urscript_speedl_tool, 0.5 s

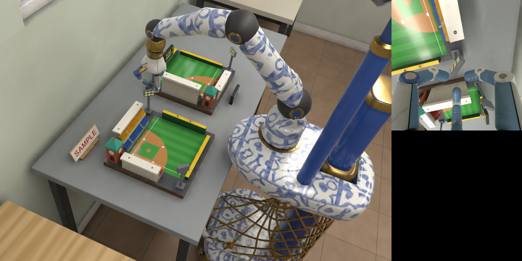R -60 944 1059, -4 100 4, -39 -5 92, 32, tips 0 -24 133, 21 12 133, -21 12 133. Base. Camera 1934, 9 74 66, 99 -12 0

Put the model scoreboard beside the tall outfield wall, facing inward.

speedl(in_tool([-0.237, -0.005, -0.045, -0.11, 0.03, -0.49]), a=5)
rq_move(197)
set_thumb([0.000, 0.000, 0.000])
set_index([0.000, 0.000, 0.000])
set_middle([0.000, 0.000, 0.000])
set_base([0.000, 0.000, 0.000])
